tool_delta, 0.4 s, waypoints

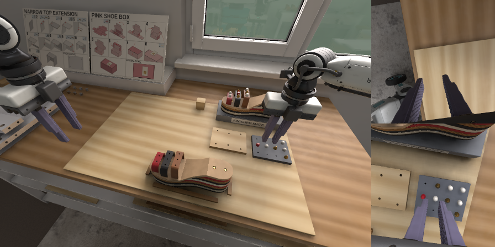R 288 409 344, 0 100 0, 98 0 -22, 22. L -333 330 304, 0 100 0, 24 0 97, 40. Base. Camera 481, 0 70 71, 100 0 0

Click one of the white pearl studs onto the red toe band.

R502504507500500503497 L500500500
